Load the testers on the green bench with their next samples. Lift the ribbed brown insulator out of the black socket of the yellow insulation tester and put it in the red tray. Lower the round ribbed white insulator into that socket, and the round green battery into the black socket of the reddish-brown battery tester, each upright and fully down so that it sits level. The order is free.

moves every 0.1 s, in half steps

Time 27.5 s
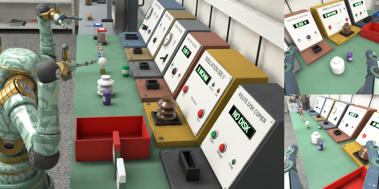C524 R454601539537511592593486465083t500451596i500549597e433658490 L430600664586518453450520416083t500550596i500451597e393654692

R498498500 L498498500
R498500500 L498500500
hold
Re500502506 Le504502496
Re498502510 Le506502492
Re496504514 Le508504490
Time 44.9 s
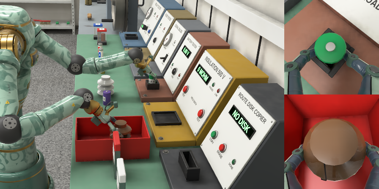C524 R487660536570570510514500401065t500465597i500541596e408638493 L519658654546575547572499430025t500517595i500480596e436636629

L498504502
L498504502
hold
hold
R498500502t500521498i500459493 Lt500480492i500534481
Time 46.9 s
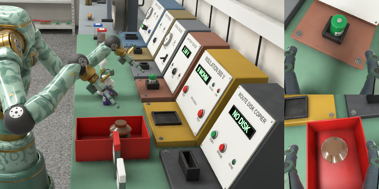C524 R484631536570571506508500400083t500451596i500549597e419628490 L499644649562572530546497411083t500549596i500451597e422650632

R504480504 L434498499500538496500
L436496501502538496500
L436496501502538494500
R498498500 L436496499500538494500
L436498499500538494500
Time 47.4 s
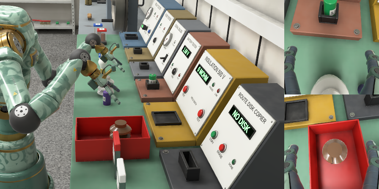C524 R485628536569572504506500400083t500451596i500549597e421628491 L483643648572569506512497401083t500549596i500451597e407657639

L436498499500538494500
L436496501500538494500
L436496501500538496500
L444498498502534496500
L454498498502528496500
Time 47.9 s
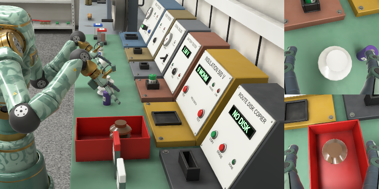C524 R485628536569572504506500400083t500451596i500549597e421628491 L466643647574565482477498403083t500549596i500451597e392660645

L464498500500522496500
L474498500500516498500
L486498500
L494498500
hold
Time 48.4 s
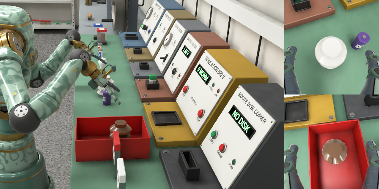C524 R485628536569572504506500400083t500451596i500549597e421628491 L461642646572564473466499406083t500549596i500451597e387660647

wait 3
L500500500
hold
L498500500
hold
hold
L502514498
L508532496
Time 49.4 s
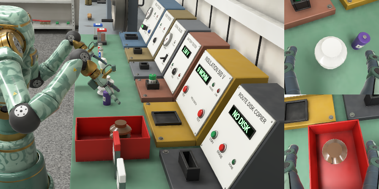C524 R485628536569572504506500400083t500451596i500549597e421628491 L461644646572564473466499406083t500549596i500451597e387660646

L514550494
L516560492
L514556492
L510546494
L508532496
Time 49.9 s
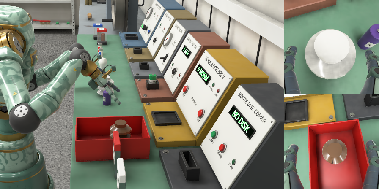C524 R485628536569572504506500400083t500451596i500549597e421628491 L465658644572564473466499406083t500549596i500451597e382662640

L504522496
L502510498
hold
L498498502
hold
hold
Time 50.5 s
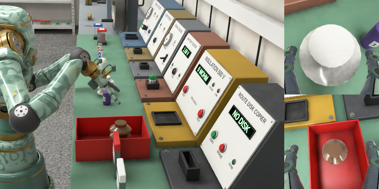C524 R485628536569572504506500400083t500451596i500549597e421628491 L466661644572564473466499406083t500549596i500451597e382662639

hold
Lt500492501i500512500
Lt500487500
Li500510499
Lt500492499i500497499
Lt500491502i500519501
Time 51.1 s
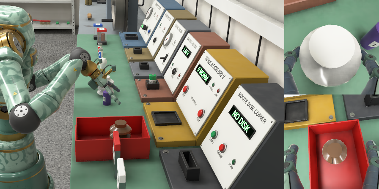C524 R485628536569572504506500400083t500451596i500549597e421628491 L466661643572564473466499406069t500538596i500458596e382662639

Lt500473500i500547491
Lt500459490i500563469
Lt500456488i500561467
L498488500t500455484i500560464
L498468500
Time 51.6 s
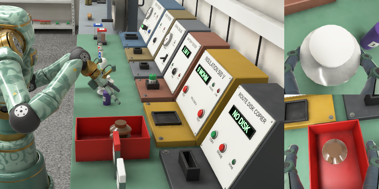C524 R485628536569572504506500400083t500451596i500549597e421628491 L466659644572564473466499406065t500537597i500461597e382662640

L500440502
L498414502
L500398500
L504394496e578474543
L522414476t500457485i500562463e574468545
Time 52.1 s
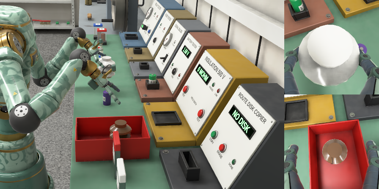C524 R485628536569572504506500400083t500451596i500549597e421628491 L468636643572564473466499406065t500535597i500460597e396658647

L548452448e570474517
L567482427e568482481
L573492419e568486461
L573494419
L573496419
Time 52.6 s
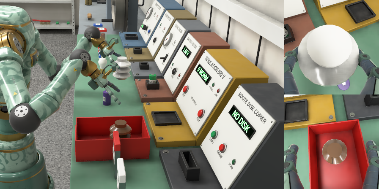C524 R485628536569572504506500400083t500451596i500549597e421628491 L487632623572564473466499406065t500535597i500459597e414653644

L573496419
L573496419498498498500
L573496419
L571496421
L571498421500500500500
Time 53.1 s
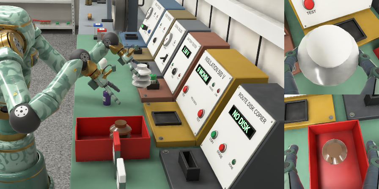C524 R485628536569572504506500400083t500451596i500549597e421628491 L507632601572564474467498406065t500535597i500459597e428645629

L573500421
L571510421
L567526423
L559538431e532450462
L548544446e528452476
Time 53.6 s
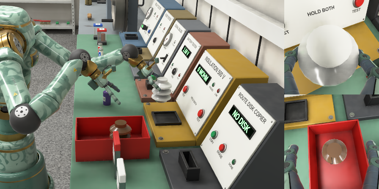C524 R485628536569572504506500400083t500451596i500549597e421628491 L525639581572564474467499406065t500535597i500459597e438632616

L534542462e520458478
L520534474e512466478
L508522484e508478482
L502508496e504488492
hold
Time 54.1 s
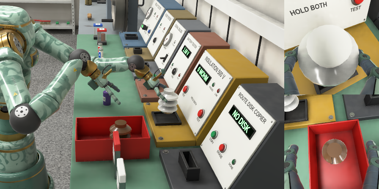C524 R485628536569572504506500400083t500451596i500549597e421628491 L530646576572564474467498406065t500535597i500459597e441626612

hold
L494496502500498500500
hold
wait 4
L496494502
hold
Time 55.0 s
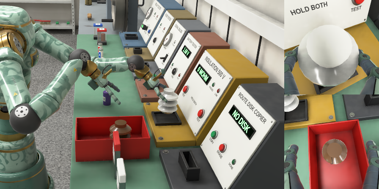C524 R485628536569572504506500400083t500451596i500549597e421628491 L530646576572564474468498405065t500535597i500459597e441626612

L494494502
hold
hold
L492504500
L490512496
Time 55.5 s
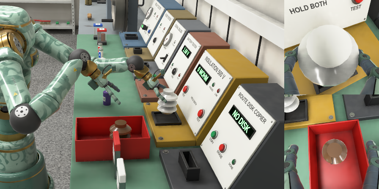C524 R485628536569572504506500400083t500451596i500549597e421628491 L530647576572564475468498405065t500535597i500459597e441627612

L492518496e500500504
L494520500e504496508
L496518504
L496514502
L494510500t500459485i500563462
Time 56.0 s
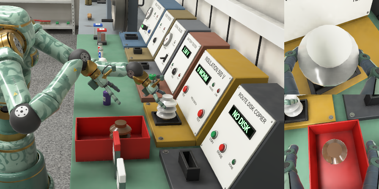C524 R485628536569572504506500400083t500451596i500549597e421628491 L529652575572564474468498405065t500535597i500459597e440627613

L494506502
hold
hold
Lt500467493i500557477
L498496502t500488500i500529499
L498494502t500501500i500499500
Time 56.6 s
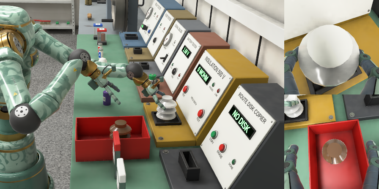C524 R485628536569572504506500400083t500451596i500549597e421628491 L529653575572564475468498405066t500536597i500459597e440627613

L496494502t500502500i500496500
L494492502t500503500i500494500
L494492504t500513499i500492500
L492482504i500495500
L486470506t500507499
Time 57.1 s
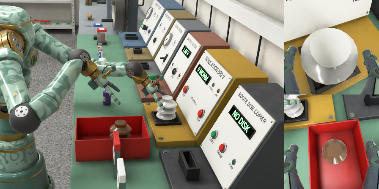C524 R485628536569572504506500400083t500451596i500549597e421628491 L529651575572564474468498405083t500549597i500450597e440628613

L478452510
L470436512
L456430516500504502500
L440432523502508504500
L428446529504512506500
